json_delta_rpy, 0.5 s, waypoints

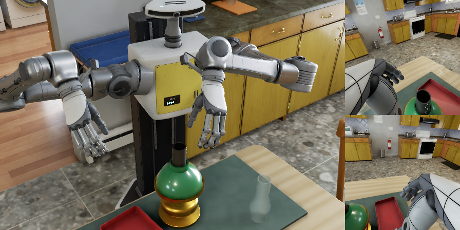R 479 -417 1131, 22 45 -87, 90 -43 1, 74, tips 11 6 134, 25 96 136, 6 96 135, -11 97 131. L 560 -178 1129, -2 -42 -91, -100 9 -2, 89, tips 10 1 134, 25 -104 135, 6 -104 135, -11 -105 131. Camera 1352 -624 1790, -75 36 -55, 43 90 -1

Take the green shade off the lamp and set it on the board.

{"right": {"position": {"x": -0.8, "y": 4.0, "z": -7.9}, "rotation": {"roll": -2.4, "pitch": 2.0, "yaw": 2.8}, "thumb": {"thumb_x": 0.1, "thumb_y": -0.3, "thumb_z": 0.0}, "index": {"index_x": 0.0, "index_y": 0.2, "index_z": 0.0}, "middle": {"middle_x": 0.0, "middle_y": 0.5, "middle_z": 0.0}, "ring": {"ring_x": -0.1, "ring_y": 0.1, "ring_z": 0.0}}, "left": {"position": {"x": -1.2, "y": -8.9, "z": -1.7}, "rotation": {"roll": 2.1, "pitch": 0.8, "yaw": -0.5}, "grip": 0.86, "thumb": {"thumb_x": -0.3, "thumb_y": 0.2, "thumb_z": -0.1}, "middle": {"middle_x": 0.0, "middle_y": -0.2, "middle_z": 0.0}, "ring": {"ring_x": 0.0, "ring_y": -0.2, "ring_z": 0.0}}}
